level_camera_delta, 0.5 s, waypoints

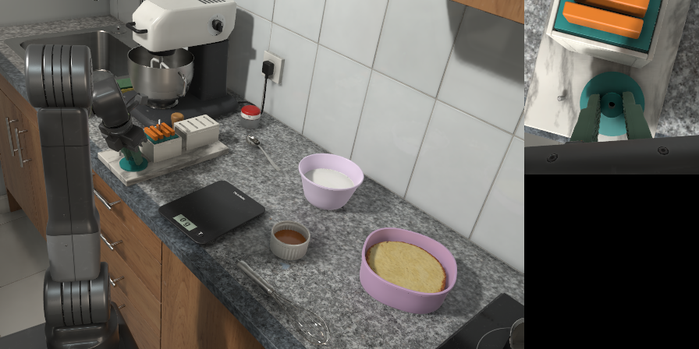R -255 766 1198, 19 93 33, 86 0 -50, 24. Base. Camera 808, 6 55 84, 99 -11 0

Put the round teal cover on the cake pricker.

R501434501500500500496 B500500500
